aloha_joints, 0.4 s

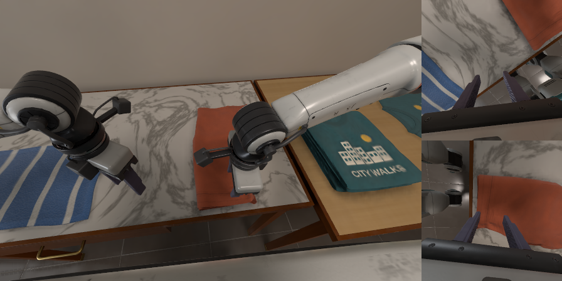R joints 103 29 -111 130 -98 73 13, 330 -88 253, 12 1 -99, 99 -2 12, 60. L joints 84 53 -82 132 -91 94 51, 330 187 293, 0 0 -100, -47 -88 0, 60. Torso joints 368. Base. Head -5 52. Camera 145 -7 685, 61 -5 -79, -9 -100 0
[1.463, 0.926, -1.436, 2.304, -1.586, 1.647, 0.887, 0.47, 1.801, 0.501, -1.934, 2.271, -1.702, 1.267, 0.227, 0.47, 0.368, 0.000, 0.000, 0.000, -0.089, 0.906]

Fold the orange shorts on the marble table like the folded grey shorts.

[1.463, 0.926, -1.436, 2.304, -1.586, 1.646, 0.886, 0.47, 1.793, 0.470, -1.933, 2.285, -1.716, 1.269, 0.222, 0.49, 0.368, 0.000, 0.000, 0.001, -0.090, 0.906]
